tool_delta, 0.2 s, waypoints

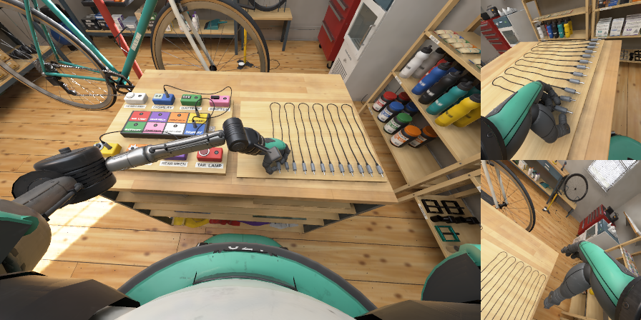R 327 42 436, 0 100 0, 5 0 100, 96, tips 15 -12 123, 21 106 124, 4 106 125, -13 107 122, -28 104 102. L 122 467 250, 25 93 -28, -74 0 -67, 10, tips 18 -29 106, 18 -65 108, 6 -43 74, -10 -40 66, -22 -39 60. Base. Head 3 53. Camera 472, 0 86 51, 100 1 0

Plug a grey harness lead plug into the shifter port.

R500500500 L499500502500500500501t500500500i500500500m500500500l500500499 B500500500
